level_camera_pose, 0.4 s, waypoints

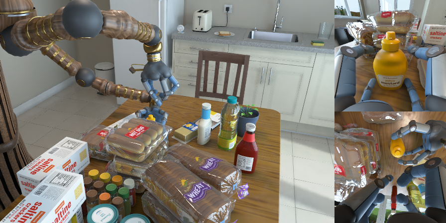R -26 548 1149, 11 98 -15, 90 -4 44, 15, tips 0 0 179, 34 0 132, 0 35 132, -34 0 132. L -66 726 1196, -4 14 -99, -71 -70 -7, 137, tips 0 75 178, 74 0 179, 0 -81 179, -80 1 179. Camera 817, 1 46 89, 100 -1 0
R493637537511598485590496544015t500500500i500500500m500500500r500500500 L484682549496514401429430493137t500500500i500500500m500500500r500500500

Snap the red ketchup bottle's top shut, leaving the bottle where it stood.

R506629525523597491595479521016i500500501 L484670552498519402428432488174t500519501i520500500m500483500r483500500
